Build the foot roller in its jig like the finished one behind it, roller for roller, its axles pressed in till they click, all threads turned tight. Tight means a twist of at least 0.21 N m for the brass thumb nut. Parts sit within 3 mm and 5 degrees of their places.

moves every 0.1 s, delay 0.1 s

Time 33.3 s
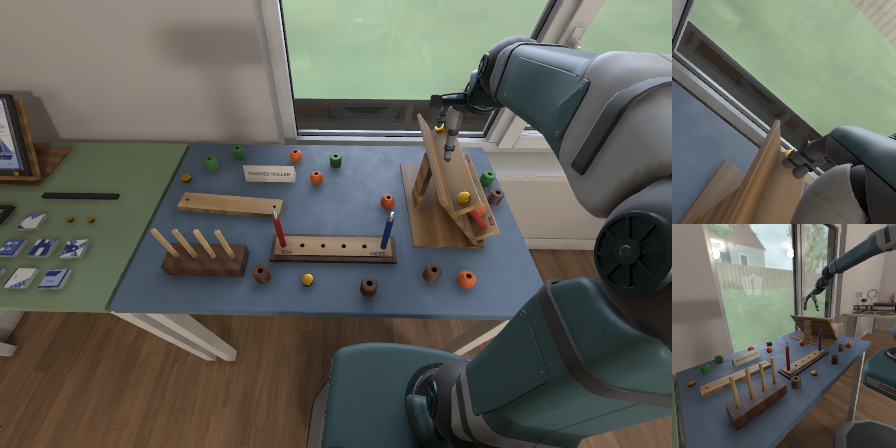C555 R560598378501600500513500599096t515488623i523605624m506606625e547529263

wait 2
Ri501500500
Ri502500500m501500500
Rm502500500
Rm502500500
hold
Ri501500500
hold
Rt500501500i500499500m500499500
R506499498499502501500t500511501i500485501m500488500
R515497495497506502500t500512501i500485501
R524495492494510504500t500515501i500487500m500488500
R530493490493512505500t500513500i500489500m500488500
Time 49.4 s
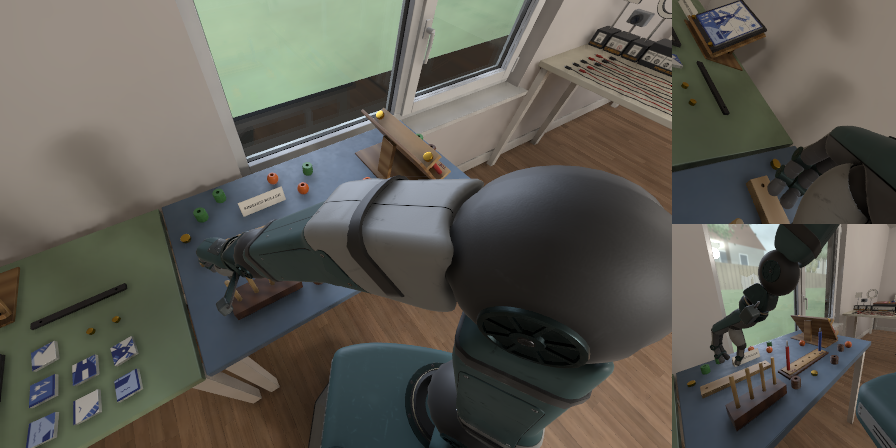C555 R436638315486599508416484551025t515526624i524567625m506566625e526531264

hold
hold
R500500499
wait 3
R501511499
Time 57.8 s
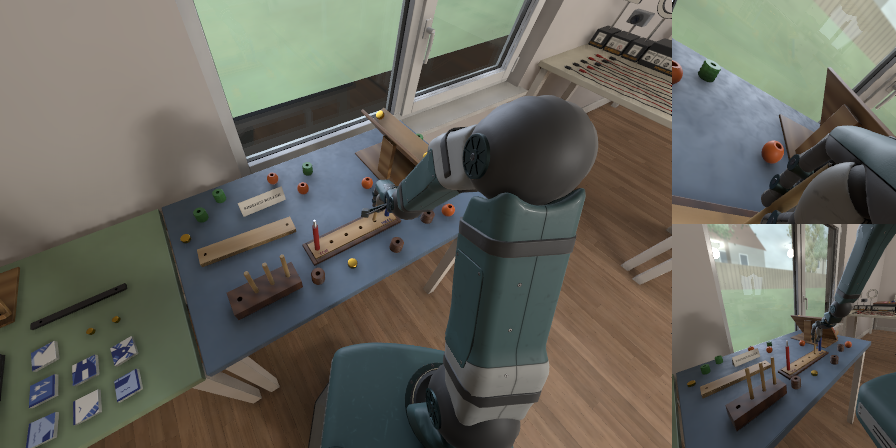C555 R530663381494599515498485599001t514537624i525554626m506553625e542541297

R500508500
R500506500
hold
hold
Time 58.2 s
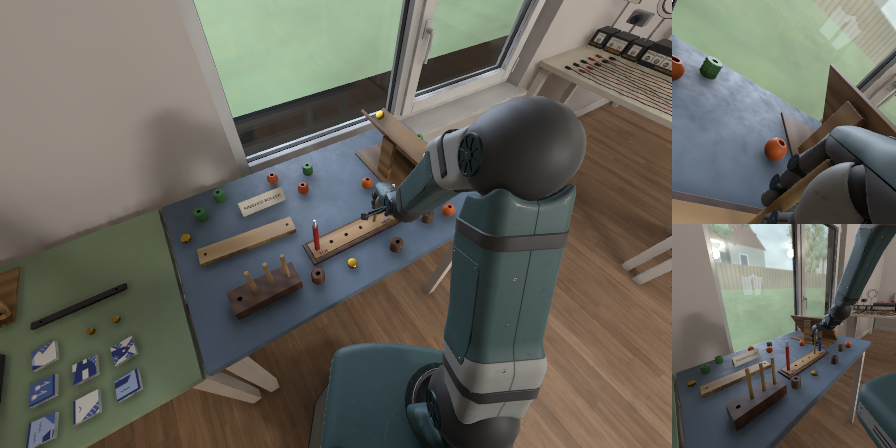C555 R530665382494599516498484599001t514537624i525554626m506553625e542542299

hold
R499506500499498498500t503512496m500496499
R499510500499496496500
R499513500499496496500
R500514500499497497500
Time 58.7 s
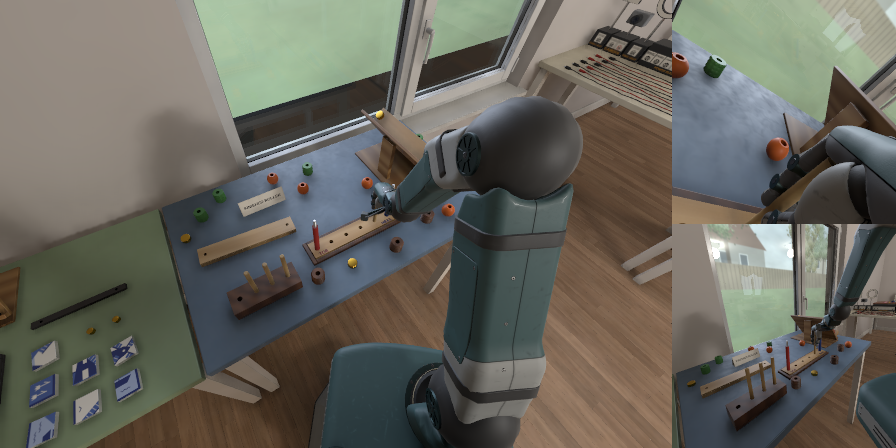C555 R530665382495599515496484599001t515538624i525555626m506553625e541543300

R500512499499498498500
R501513499m500500499
R501512500t501511497i497491497m500497498
R501514499
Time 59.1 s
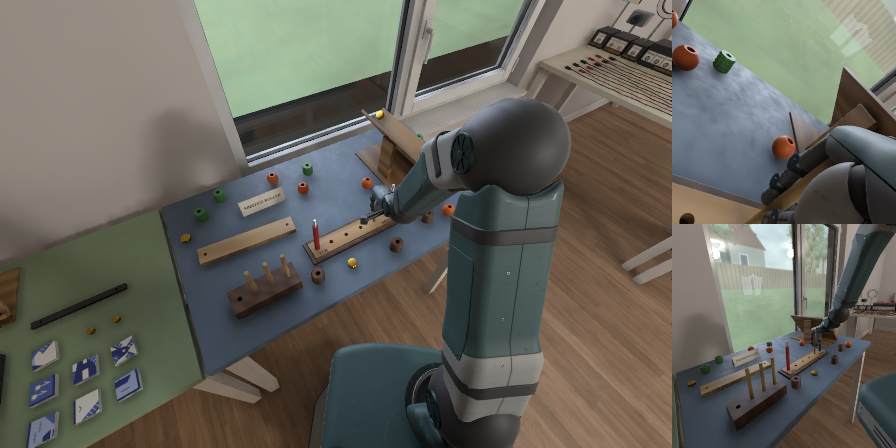C555 R530668382498599515491485598000t515539623i525555626m506551624e541544303

R501514499
R501514499
hold
hold
R501516499
R501517499
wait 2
R501512499t501506498i499496498m500499499
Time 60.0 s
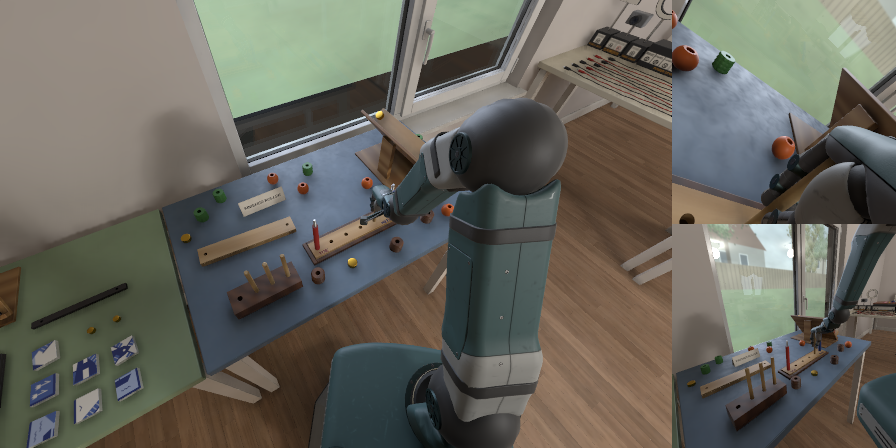C554 R530668383498599516491484598000t514538624i525555626m506550623e541545304

R501506499t500501500i500500501m500500501
R501497499t500498500i500502500m500502500
R500486499t500496500i500504500m500504500
R500469500t500489500i501513500m500513500
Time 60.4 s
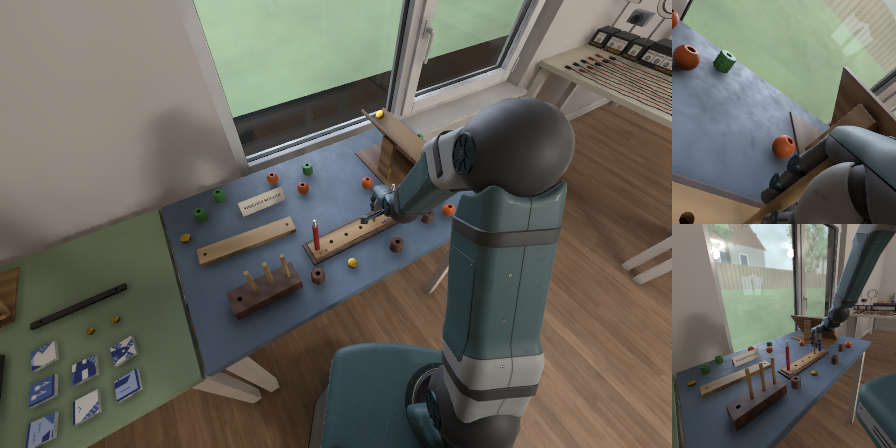C555 R530667381499599514491486599003t514537624i526558627m506552624e541544301

R500457499t501487500i499513499m500517501
R500453499t501492500i498507499m500513501
R500455500t501498500m500505501
R499464500i499498500
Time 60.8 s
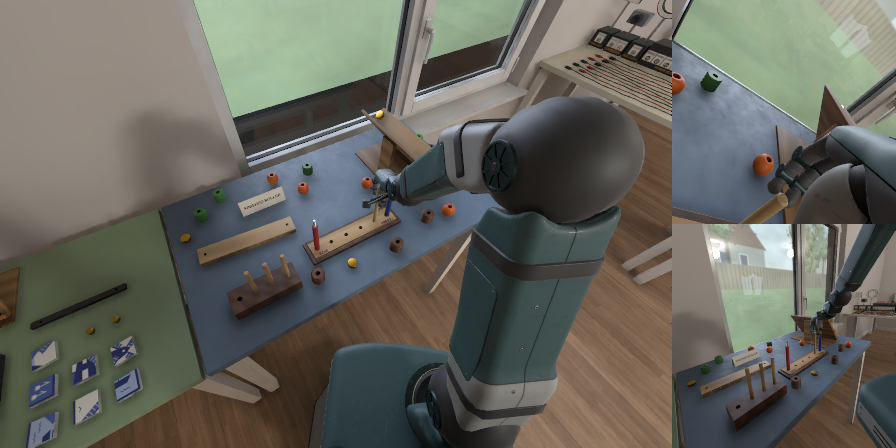C555 R530650381499599514491485599028t515525624i524569626m506568625e542537289

R498474497500499500500
R489483491500497500500i500499500m500499500
R478487484500495500500
R467491476500492500500
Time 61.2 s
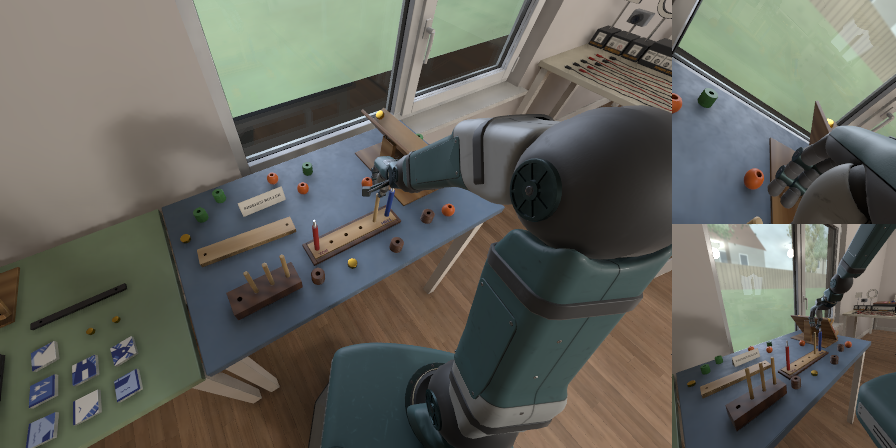C555 R527639379498599515488485598025t515527624i524567626m506567625e543533279

R459493471501489500500
R455495468500488500500
R454497466500488501500
R453499466500487501500
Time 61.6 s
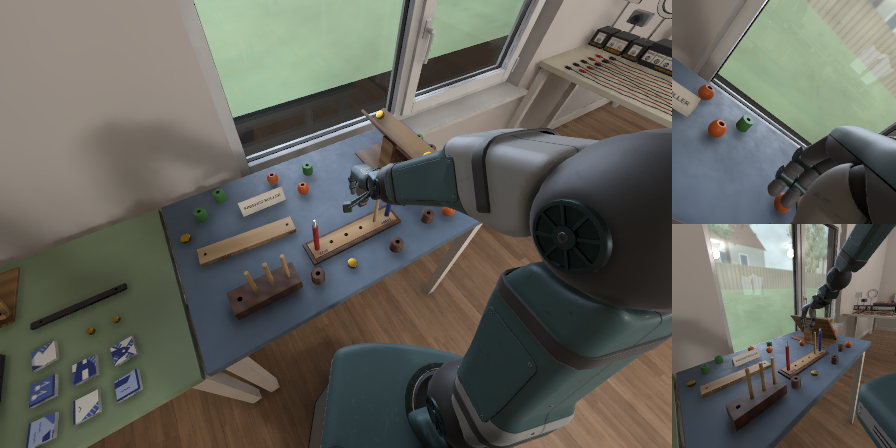C555 R511636367497599515473485595025t515527624i524567626m506567625e541530270

R452499466500487501500
R452499466500486501500
R452500466500486500500
R452501466499486501500
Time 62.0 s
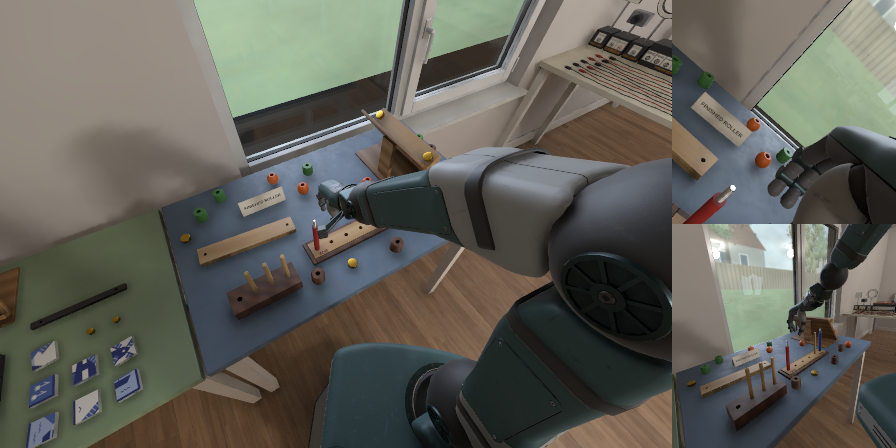C555 R492636353493599515456484588025t515527624i524567626m506567625e540529263

R451501465499486501500
R451501465500485501500
R452502465500485501500
R452502465500486501500
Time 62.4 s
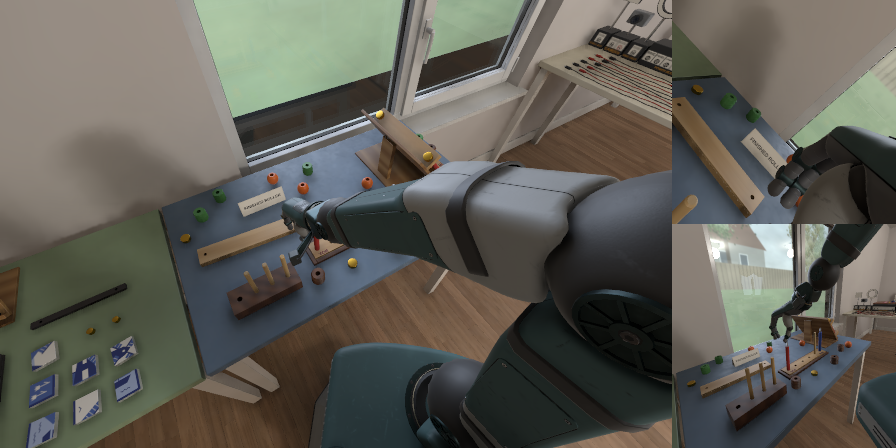C555 R473636339491599513438484577025t515527624i524567626m506567625e539529261

R452502465500486501500
R454502466500487501500
R457503468499488501500
R466502475499491501500
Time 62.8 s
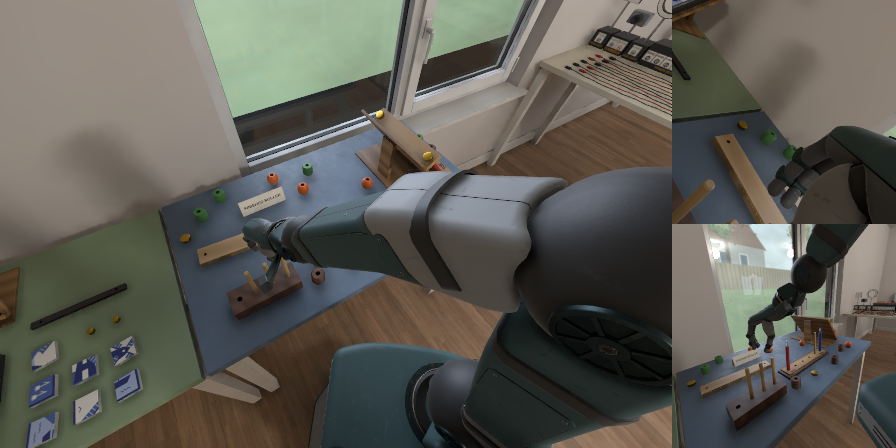C555 R455637326488599511425483564025t515527624i524567626m506567625e535529262

R477502482500494501500
R486501489500496501500
R492500494
R496500496
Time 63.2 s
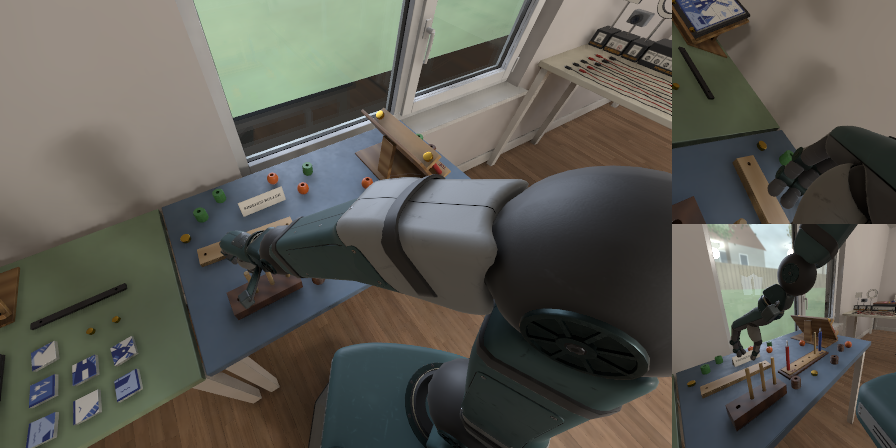C555 R446637319486599510420483557025t515527624i524567626m506567625e531530263

hold
hold
R500500500
R500502501
R500512500
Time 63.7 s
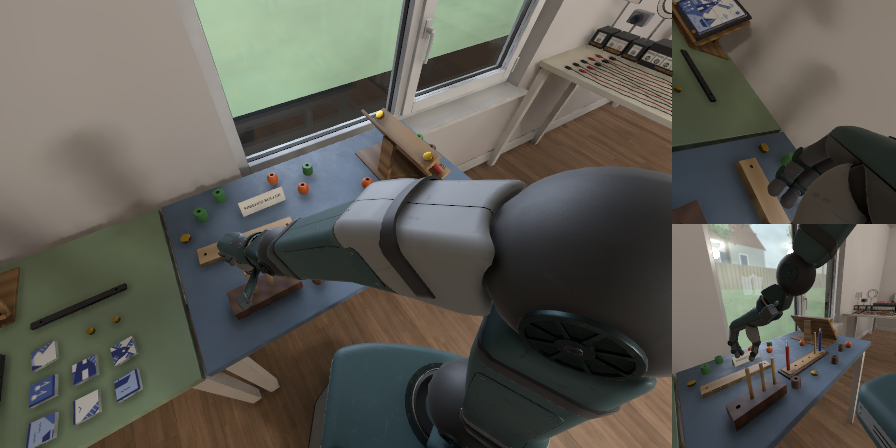C555 R446638319486599510420483557025t515527624i524567626m506567625e531530263

R500523500
R500533500
R500537500
R500539500
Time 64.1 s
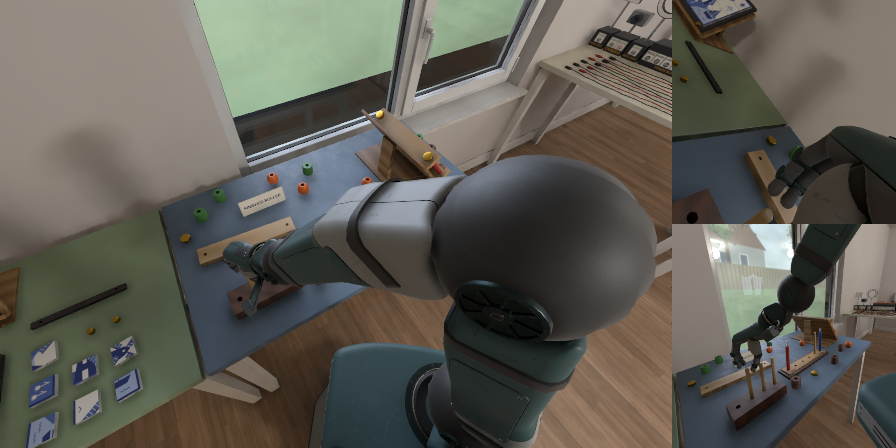C555 R446648319486599510420483557025t515527624i524567626m506567625e525532267

R500538500
R500532500
R501524500
R501513500
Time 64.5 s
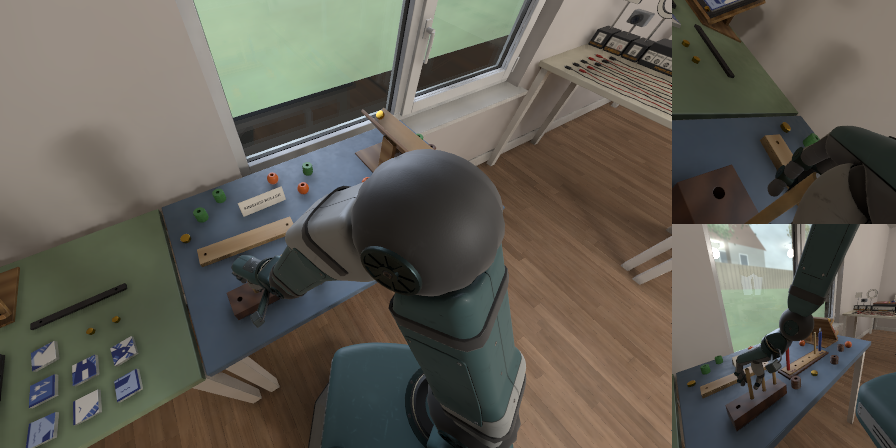C555 R446663319486599510420483557025t515527624i524567626m506567625e514538275

hold
R500500500
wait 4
R500500499
hold
hold
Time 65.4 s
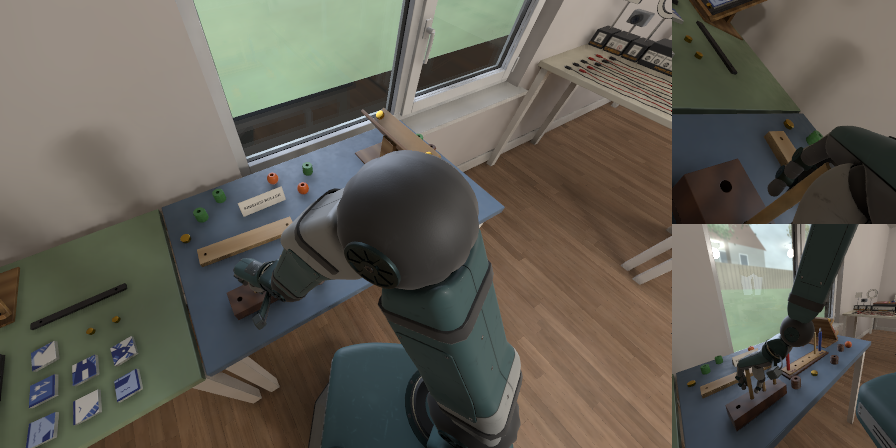C555 R446665319486599510420483557025t515527624i524567626m506567625e511540277

hold
Rt500505500i500495500m500495500
hold
Ri500494500m500495500
Rt500504500i500494500m500495500
Rt500504500i500494500m500495500
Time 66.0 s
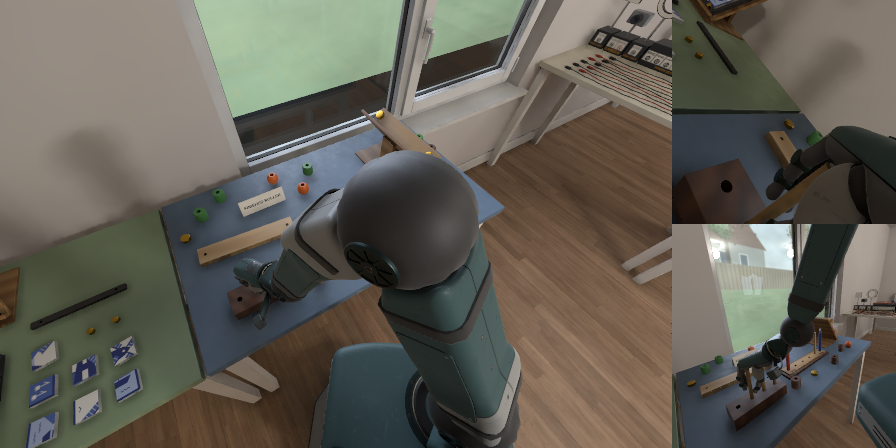C555 R446665319486599510420483557016t515531624i524562626m506562625e511540277

Rt500504500i500494500m500495500
Rt500504500i500494500m500495500
Rt500504500i500494500m500495500
Rt500501499i500498499m500499499
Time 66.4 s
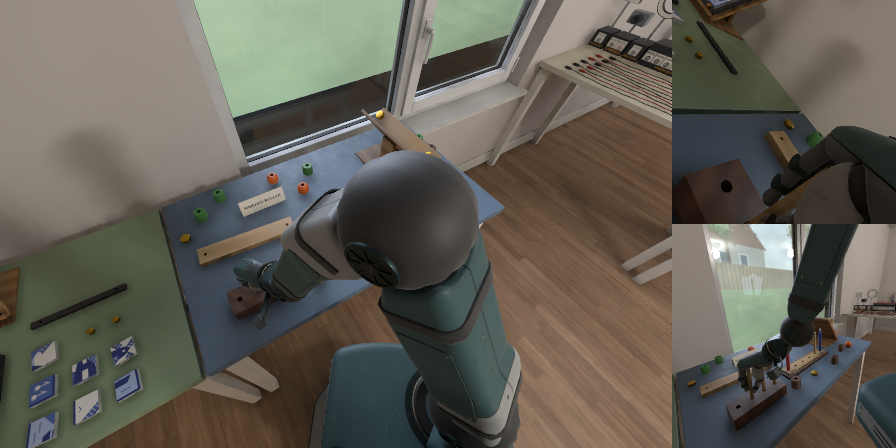C555 R446665319486599510420483557006t516535624i524555626m506557625e511540277

R500500500t500506498i499497498m500498498
Rt501511496i498496497m500496497
Rt501514496i498495498m500495498
R500494500
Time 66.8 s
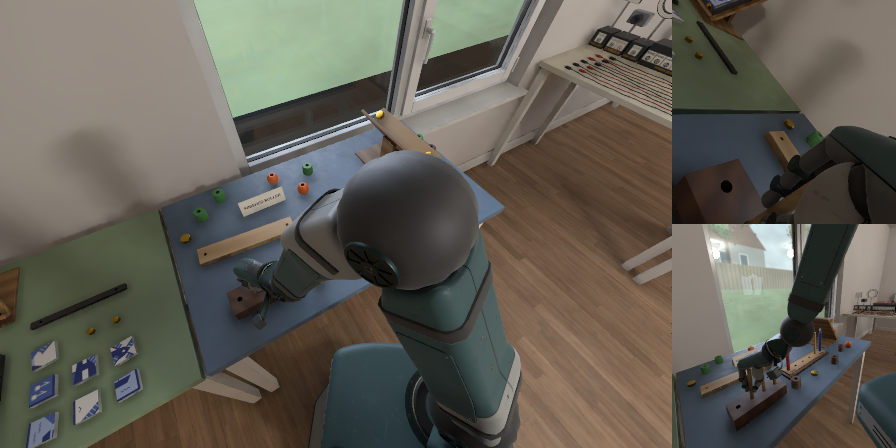C555 R446665319486599510420483557004t515536624i524554625m506556625e511540277

R500484500t501512496i499494498m499494498
R500476500t501511496m499494497
R500472500
R500467500
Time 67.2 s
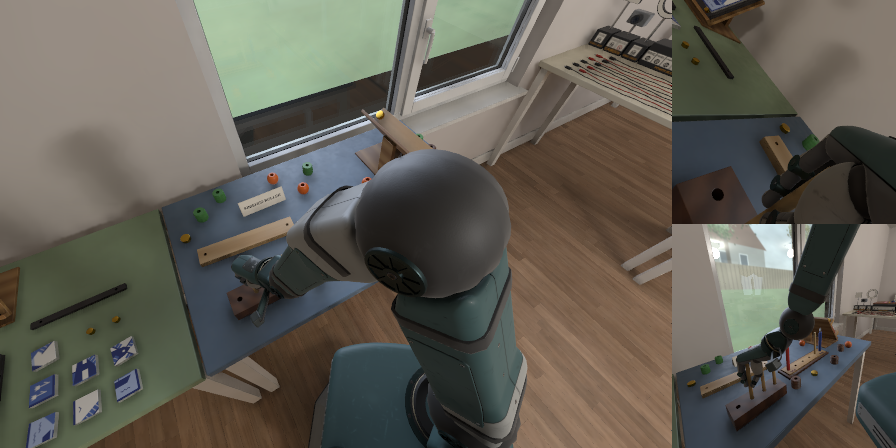C555 R446659319486599510420483557002t516537624i524554625m506556625e515537274

R500461500
R502455501
R505450503500501499500
R511449508500503499500
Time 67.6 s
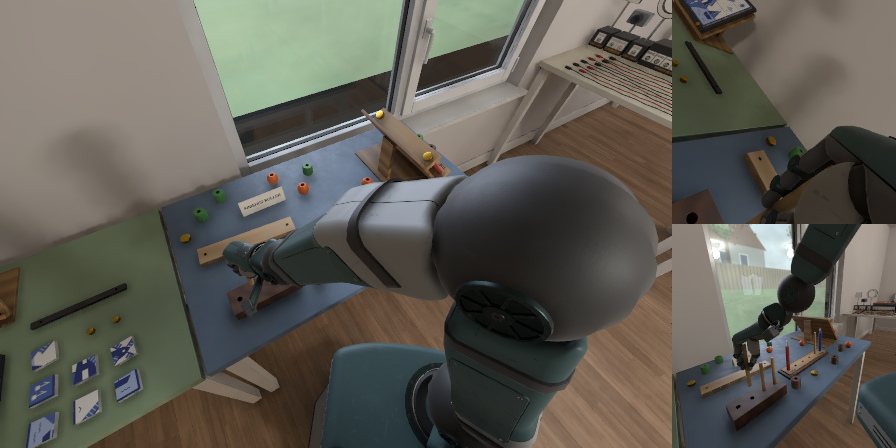C555 R446643319486599510420483557002t516538624i524553625m506555625e527531266

R518451514500505500500
R526458520500508500500
R533467526500510500500
R539477531500512500500
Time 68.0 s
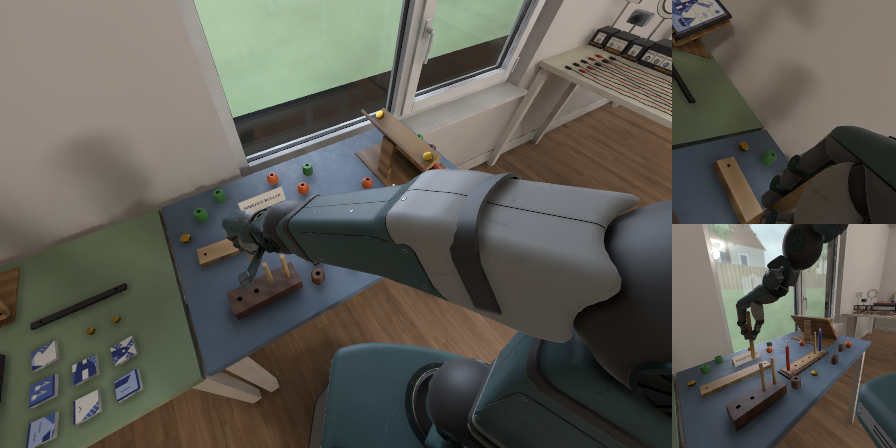C555 R453623324487599511424483563002t516538624i524553625m506555625e541528256

R543486534500513500500
R545493535500514499500
R546499535500514499500
R547503536500514500500t499510497
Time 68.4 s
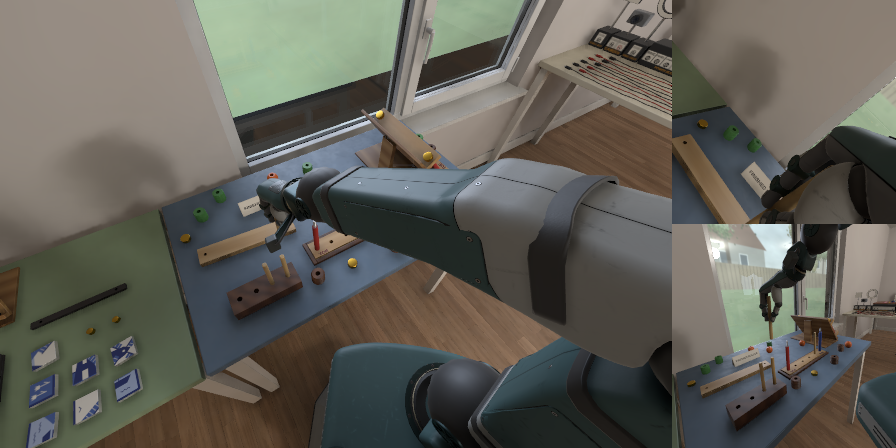C555 R469616337489599512437483576002t516538624i524553625m506555625e547528251

R548507536501515500500
R548510536501514499500
R547513536500514499500
R546515536500514499500
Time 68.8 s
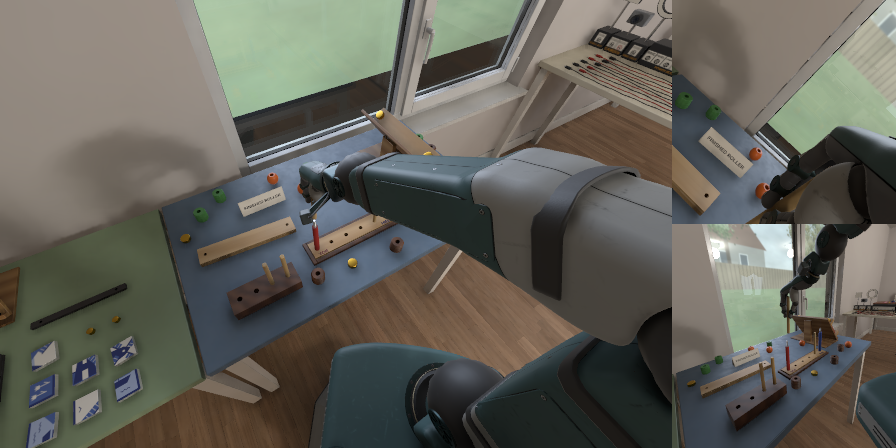C555 R488618351492599515454483587002t516537624i524553625m506555625e546528252

R547517535501513500500
R546517533501512499500
R543517531500511499500
R536516527500510500500
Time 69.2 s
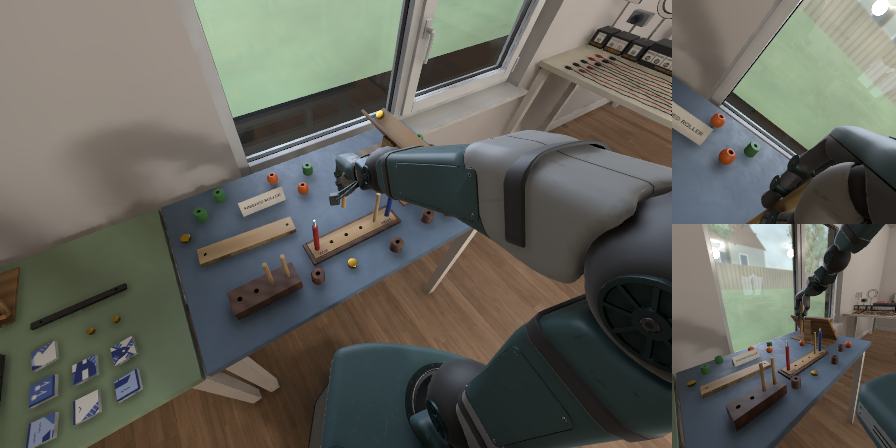C555 R506624365495599516471483594002t516537624i524553625m506555625e543529260

R527514520501507500500
R519509512501504499500
R512505507
R506502504500501500500
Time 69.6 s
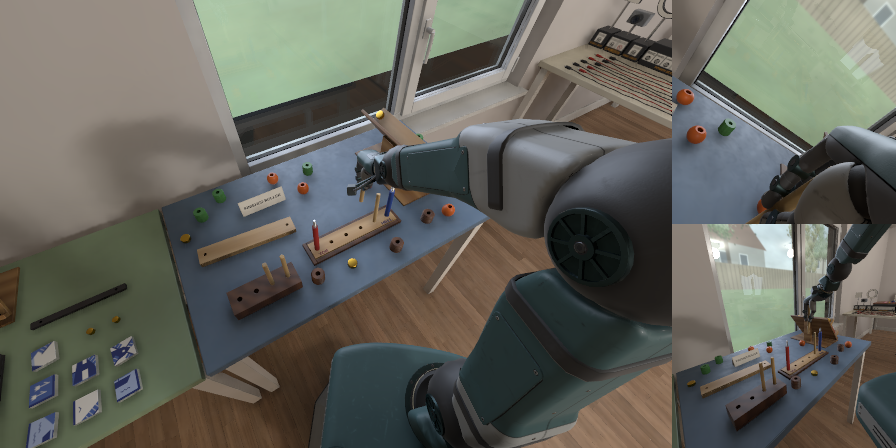C555 R517629373496599516481483597002t516537624i524553625m506555625e542530268

R502501502
hold
hold
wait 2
R500511500500500500500
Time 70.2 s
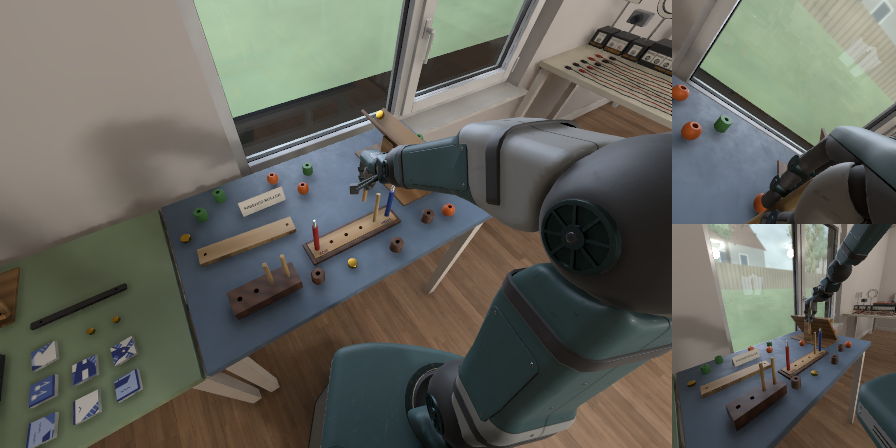C555 R518630374497599516482484597002t516537624i524553625m506555625e542530269

R500523500499500500500
R500533500
R500537500498501500500
R500540500498501501500
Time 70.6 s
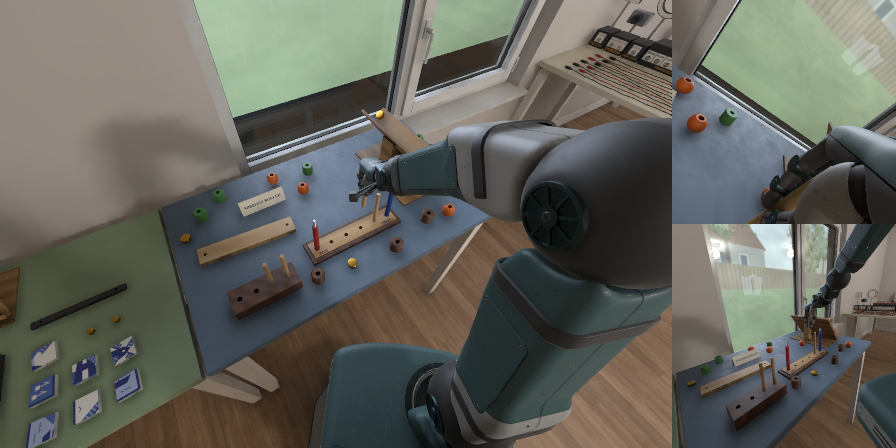C555 R518636374497599515482484597002t516537624i524553625m506555625e541531275

R500540501498501501500
R500535500
R501528500
R501521499500500500500
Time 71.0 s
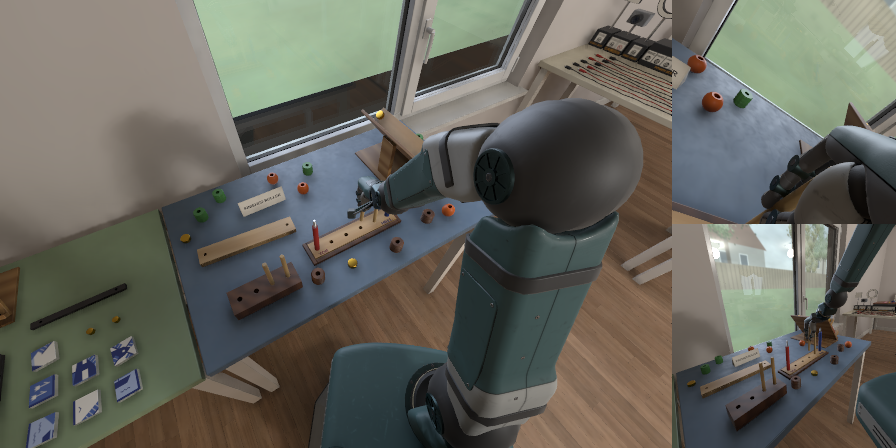C555 R518654374496599512483487598002t516537624i524553625m506555625e539536287

R501516500
R500511500
R500508500
R500508500
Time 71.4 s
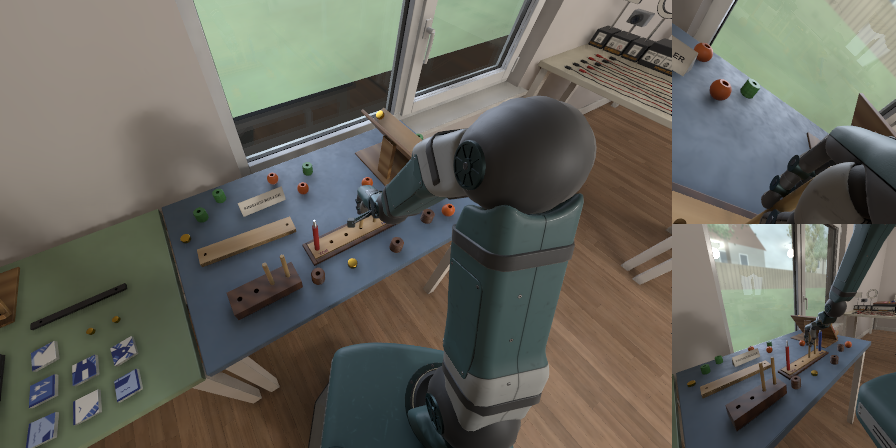C555 R518662374496599512483487598002t516537624i524553625m506555625e538539293

R500508500
hold
hold
hold
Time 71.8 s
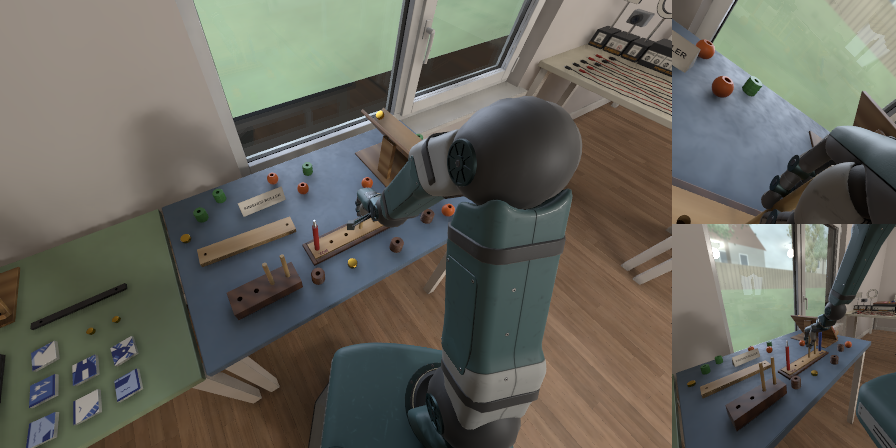C555 R518664375496599513483487598001t516538624i524553625m506555625e537540296

R500507499
R500511499501499499500
R500513500
R500513500501499499500
R500512499
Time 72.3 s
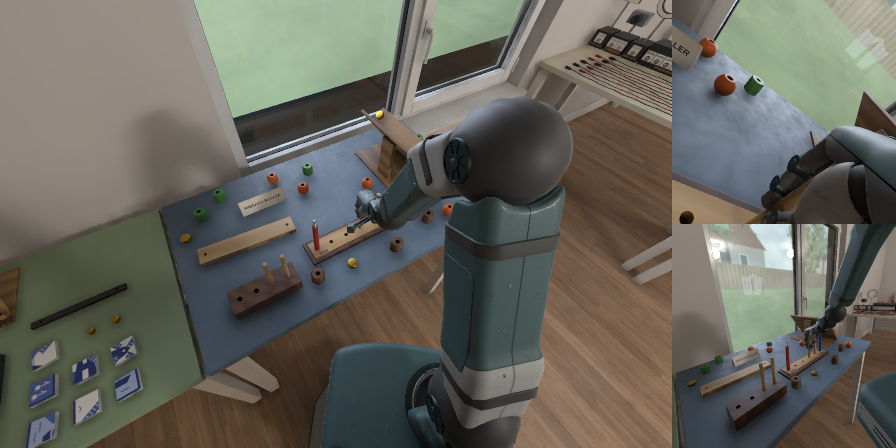C555 R518666375497599514482485597001t515538624i524553625m506556624e537542298

R500512499
R500514500t502510496
R501516500
R501515499
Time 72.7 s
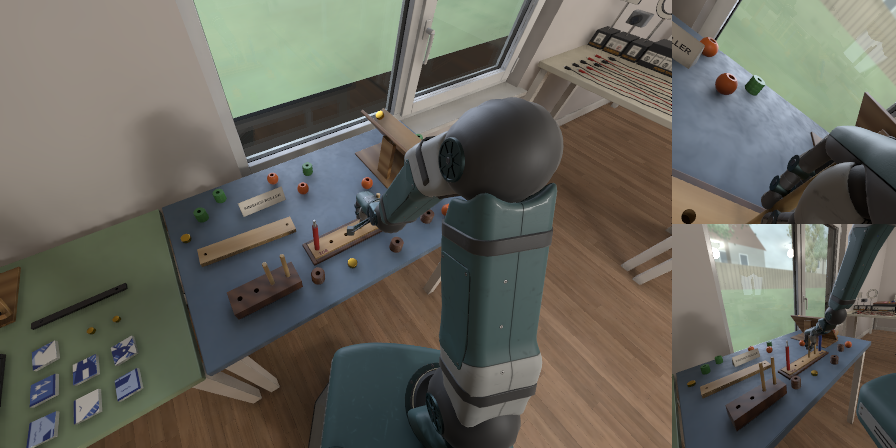C555 R518668375497599515482484597001t515538624i524552625m506555624e536543300

hold
hold
R501506499t501508498i499496499m500496499
R501500499t500503499i500499499m500499499
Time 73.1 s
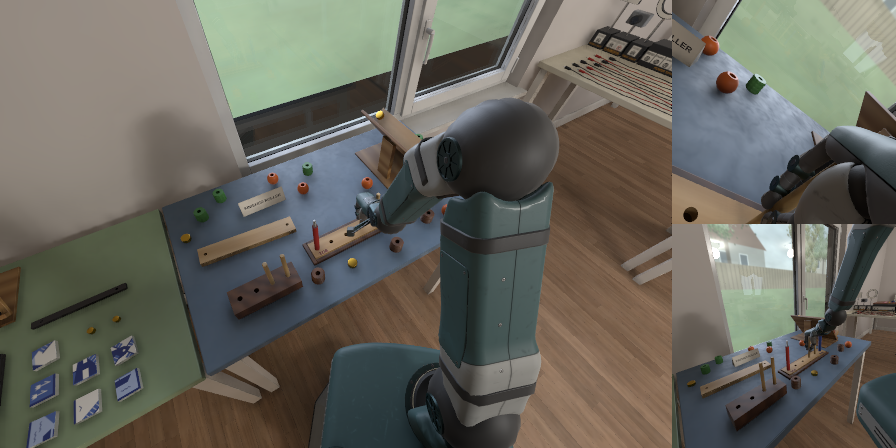C555 R518668375497599516482484597001t515538623i524552625m506555624e536543300

R501490500t500499500i500501500m500501500
R500478500t500497500i500503500m500503500
R500463500t500495500i500504500m500504500
R500455499t500489500i500514499m500510499
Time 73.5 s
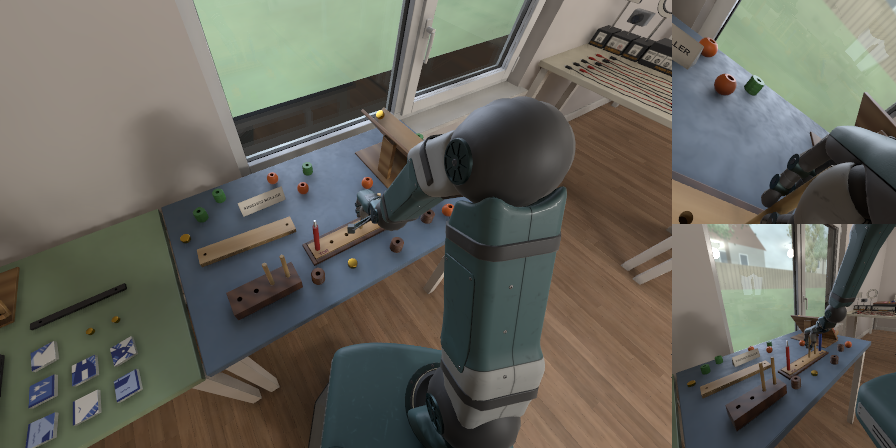C555 R518664374497599514482485597005t515536624i525555625m506558625e537540295

R500455500t500492501i499512500m500510500
R499459500i499508500m501506500
R498468499
R495478496500499500500
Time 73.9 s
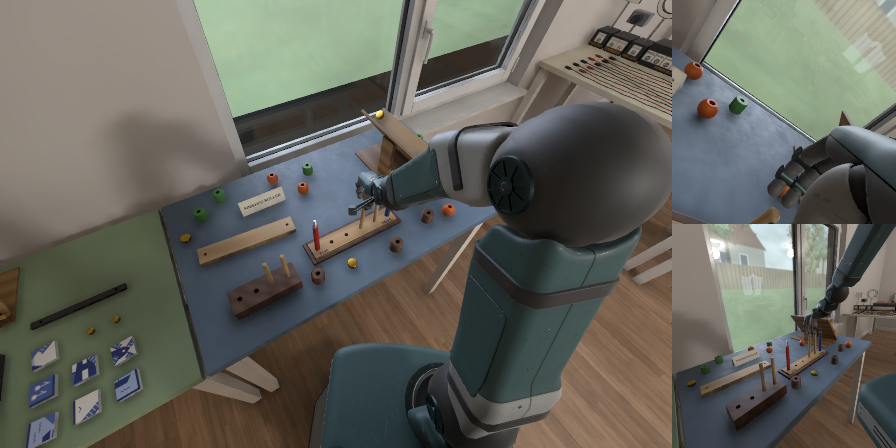C555 R518646374497599515481485597025t515527624i524567625m506568625e540533281

R486485489500496500500
R476488481500493500500
R467491473500491500500
R461493469500489500500
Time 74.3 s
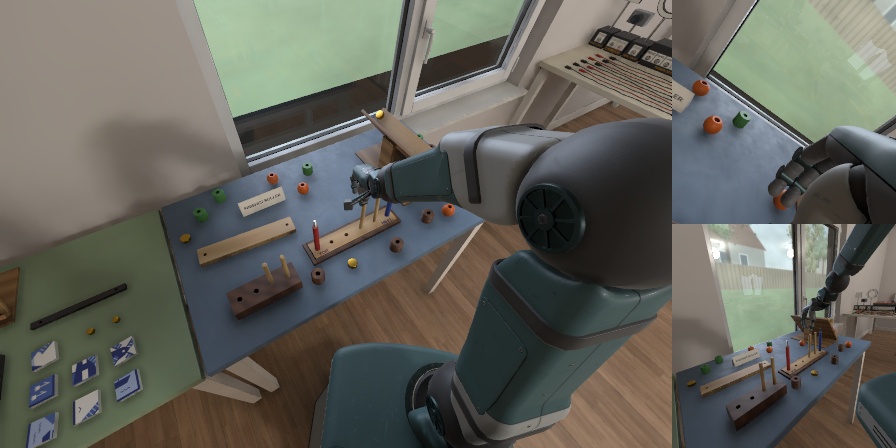C555 R513638370496599515476485596025t515526625i524567625m507567625e541531272

R457496467500488500500
R456498466500487500500
R456499466500487501500
R455500465500487501500
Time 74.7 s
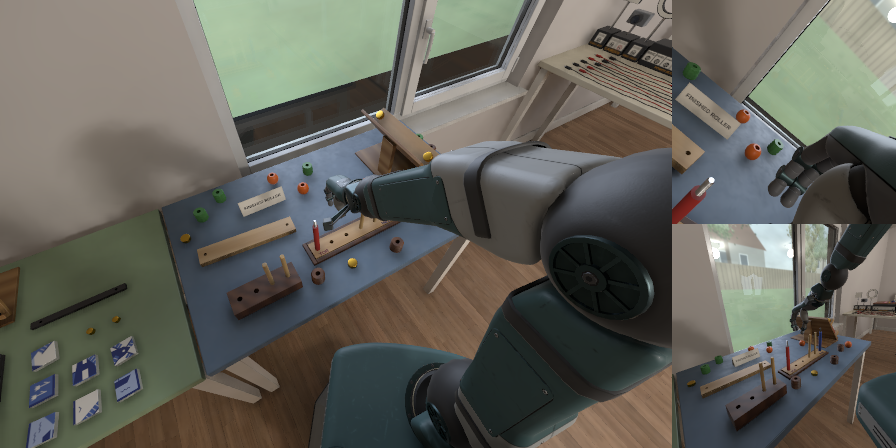C555 R496636357494599514460485590025t515526625i524567625m507567625e540529265

R455501465500487501500
R455502465500486501500
R454502465500486501500
R455502465500486501500
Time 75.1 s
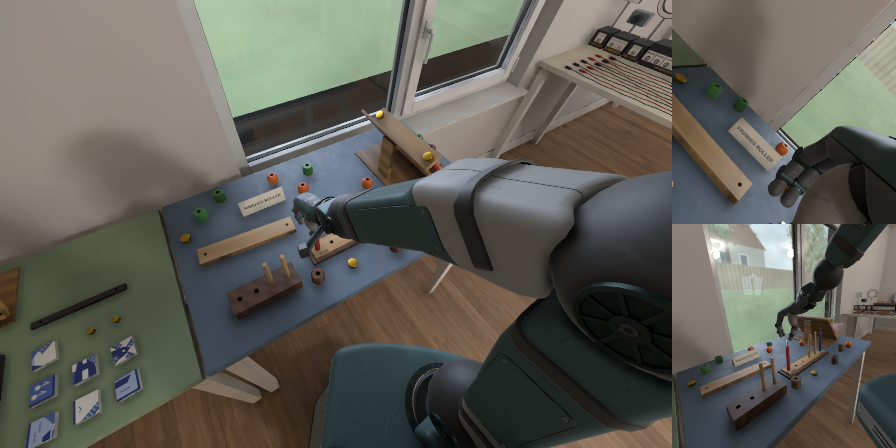C555 R479636343491599514444484581025t515526625i524567625m507567625e540529261

R457502466499487501500
R460502469499488501500
R469502476500491501500
R479502483500494501500
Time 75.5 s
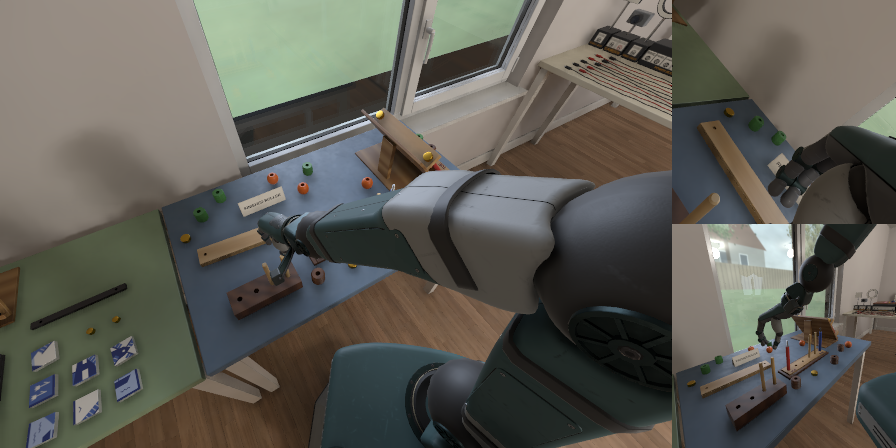C555 R462637330488599512430484569025t515526625i524567625m507567625e537529261

R487502489500496500500
R492501493
hold
hold
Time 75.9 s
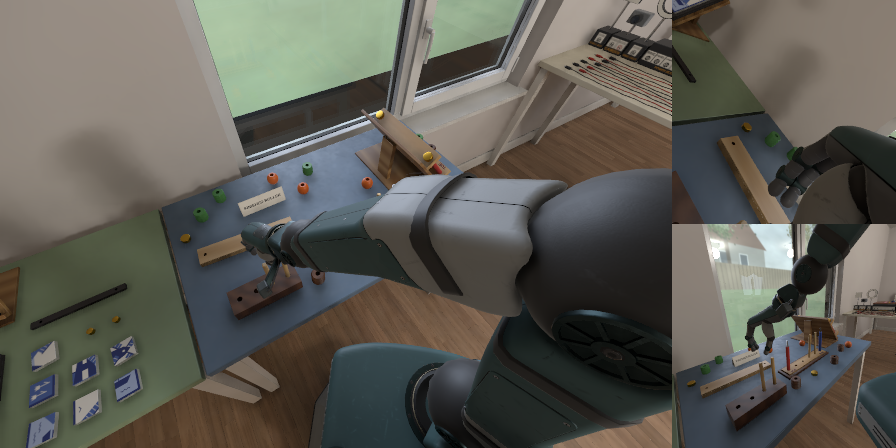C555 R456638325488599511425483564025t515526625i524567625m507567625e535529262

R499500499500500500500
R500500500
R500502500
R500511500
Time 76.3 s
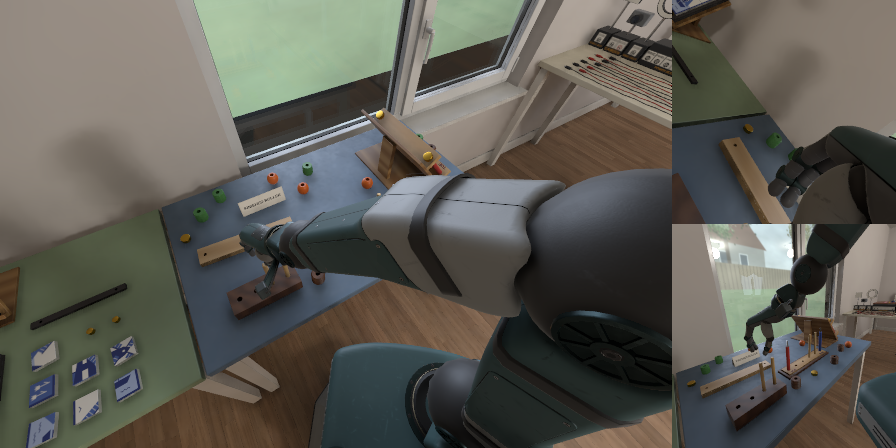C555 R456638324487599511425484564025t515526625i524567625m507567625e535529262

R500523500
R500533500
R500538500
R500539500
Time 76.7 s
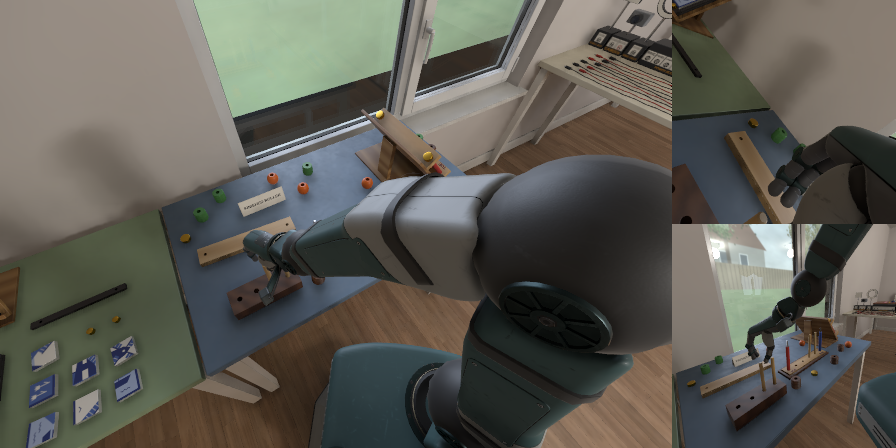C555 R456646324488599511425484564025t515526625i524567625m507567625e529531266

R500538500
R500532500
R500524499
R501513499
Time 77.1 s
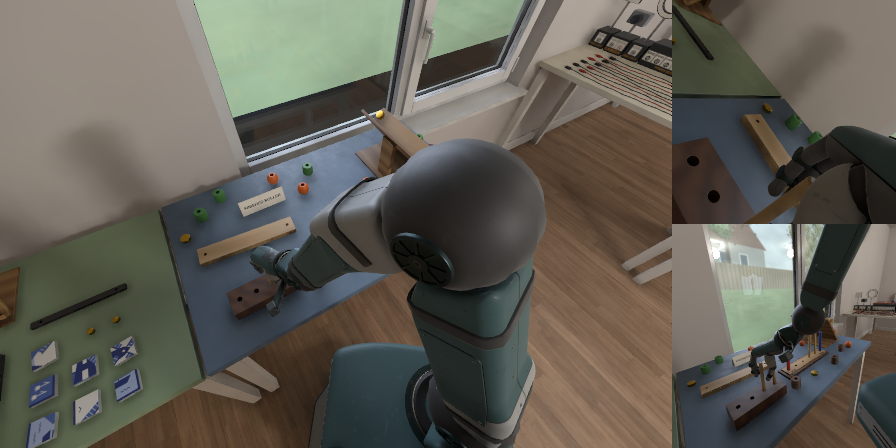C555 R456662324488599511425484564025t515526625i524567625m507567625e518537276

hold
R500500500
hold
hold
hold
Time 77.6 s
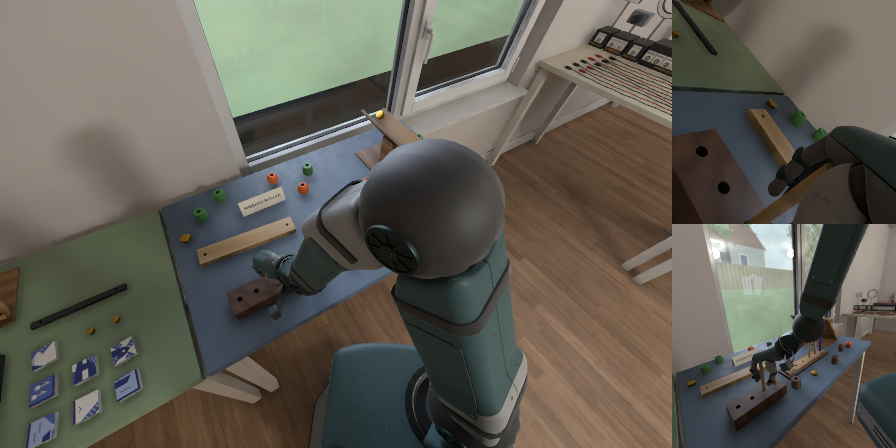C555 R456665324487599511425483564025t515526625i524567625m507567625e515538278

Rt500506500i500497501m500496501
hold
Rt500506500i500495500m500495500
Rt500505500i500493500m500494500
Rt500505500i500493500m500494500
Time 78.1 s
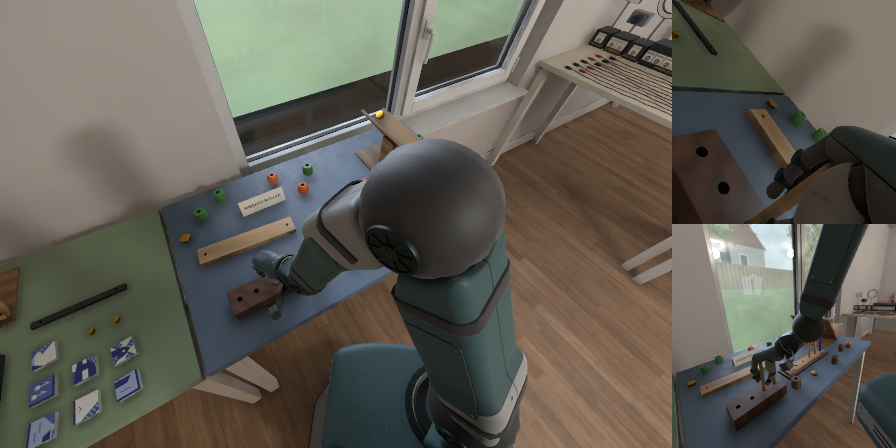C555 R456665324487599511425483564017t515532625i524564626m507564626e515538278

Rt500505500i500494500m500495500
Rt500505500i500493500m500494500
Rt500500499m500494500
Rt500504499i499497499m500498499
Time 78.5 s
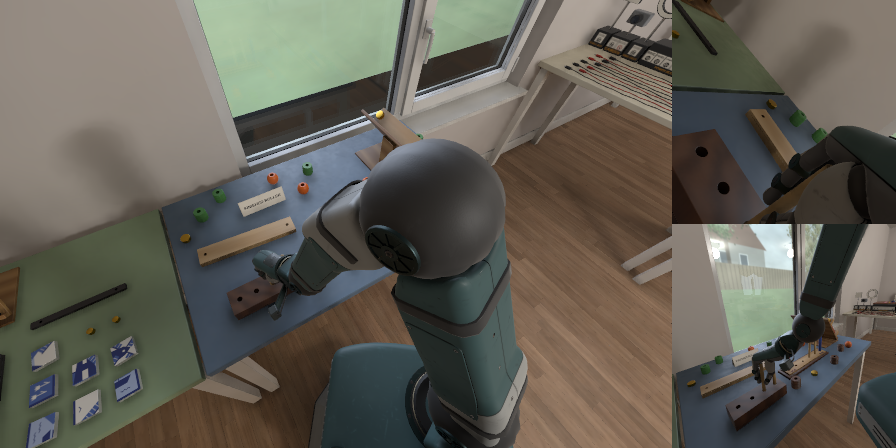C555 R456665324487599511425483564006t515536625i524557626m507558626e515538278

Rt501510496i499496497m499497497
Rt502516495i499496497m499497497
Ri499495497m499495497
R500494500i498494498
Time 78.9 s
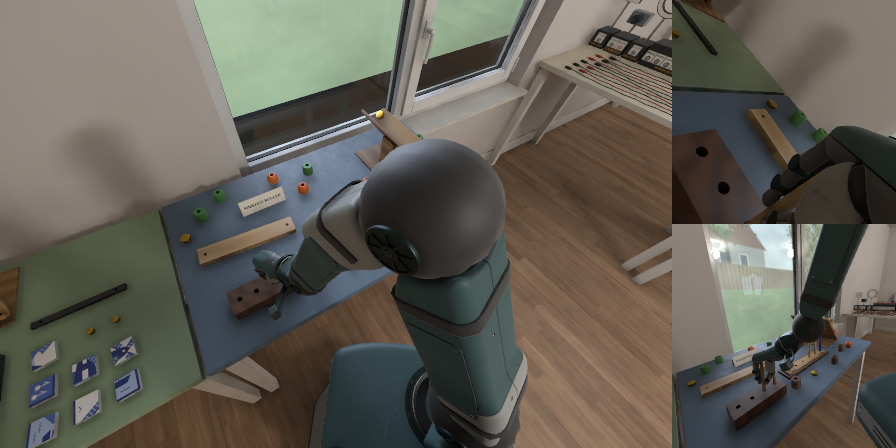C555 R456665324487599511425483564004t515537624i524555625m506556625e515538278

R500484500m500494497
R500475500t501511496i498493498
R501471500
R500466500
